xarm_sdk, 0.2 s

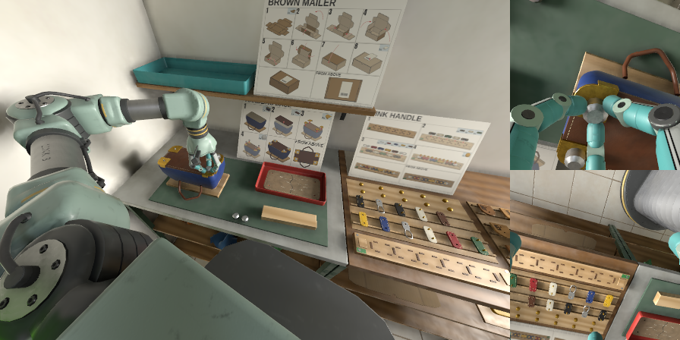R 329 -350 1117, 0 0 -100, 0 100 0, 142, tips 0 -82 147, 71 41 146, -71 41 146. L 384 411 958, 0 0 -100, -89 45 0, 19, tips 0 17 146, 15 -9 145, -16 -8 146. Base. Camera 93 41 1405, 60 35 -72, 50 -86 0
right.set_servo_cartesian([329.4, -349.6, 1117.3, 179.8, 0.1, 180.0])
right.set_gripper_position(850)
right.move_thumb(0.0, -82.4, 146.9)
right.move_index(71.1, 41.1, 146.3)
right.move_middle(-71.1, 41.4, 146.3)
left.set_servo_cartesian([384.4, 411.3, 957.7, 179.7, 0.2, -116.7])
left.set_gripper_position(114)
left.move_thumb(0.0, 17.3, 146.2)
left.move_index(14.7, -8.9, 145.5)
left.move_middle(-16.1, -8.2, 145.6)
base.move(0.0, 0.0, 0.0)

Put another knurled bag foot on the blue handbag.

right.set_servo_cartesian([329.6, -349.7, 1117.1, 179.8, 0.1, 180.0])
right.move_thumb(0.0, -82.3, 146.9)
right.move_index(70.8, 41.1, 146.2)
right.move_middle(-71.0, 41.4, 146.3)
left.set_servo_cartesian([384.7, 411.1, 957.4, 179.7, 0.1, -157.7])
left.set_gripper_position(24)
left.move_thumb(0.0, 4.9, 140.2)
left.move_index(2.0, 0.6, 137.6)
left.move_middle(-2.3, -0.4, 138.8)
